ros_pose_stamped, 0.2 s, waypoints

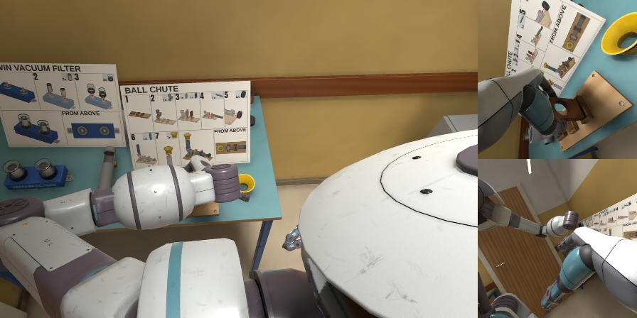R 186 -75 1003, -52 79 -32, 70 61 38, 119, tips 21 -14 152, 30 130 154, 6 130 154. L 502 229 907, 1 57 -82, -100 2 -1, 33, tips 22 -21 153, 22 -93 155, 9 -56 78. Base. Camera -41 171 1803, 57 -11 -81, -12 -99 5
right_pose: {position: {x: 0.1856, y: -0.0749, z: 1.0027}, orientation: {x: -0.233, y: -0.777, z: -0.376, w: 0.447}}
right_gripper: {position: 0.1190}
right_thumb: {thumb_x: 0.0213, thumb_y: -0.0136, thumb_z: 0.1519}
right_index: {index_x: 0.0299, index_y: 0.1297, index_z: 0.1536}
right_middle: {middle_x: 0.0058, middle_y: 0.1303, middle_z: 0.1545}
left_pose: {position: {x: 0.5021, y: 0.2288, z: 0.9069}, orientation: {x: -0.670, y: 0.679, z: 0.208, w: 0.215}}
left_gripper: {position: 0.0333}
left_thumb: {thumb_x: 0.0219, thumb_y: -0.0205, thumb_z: 0.1533}
left_index: {index_x: 0.0220, index_y: -0.0930, index_z: 0.1548}
left_middle: {middle_x: 0.0085, middle_y: -0.0556, middle_z: 0.0782}
base: {forward: 0.0000, left: 0.0000, turn_left: 0.000}

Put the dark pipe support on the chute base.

right_pose: {position: {x: 0.1856, y: -0.0749, z: 1.0028}, orientation: {x: -0.233, y: -0.777, z: -0.376, w: 0.447}}
right_thumb: {thumb_x: 0.0212, thumb_y: -0.0135, thumb_z: 0.1519}
right_index: {index_x: 0.0300, index_y: 0.1295, index_z: 0.1536}
right_middle: {middle_x: 0.0057, middle_y: 0.1302, middle_z: 0.1545}
left_pose: {position: {x: 0.5022, y: 0.2288, z: 0.9020}, orientation: {x: -0.671, y: 0.678, z: 0.206, w: 0.218}}
left_gripper: {position: 0.0179}
left_thumb: {thumb_x: 0.0233, thumb_y: -0.0402, thumb_z: 0.1502}
left_index: {index_x: 0.0245, index_y: -0.0737, index_z: 0.1515}
left_middle: {middle_x: 0.0085, middle_y: -0.0556, middle_z: 0.0781}
base: {forward: 0.0000, left: 0.0002, turn_left: 0.000}
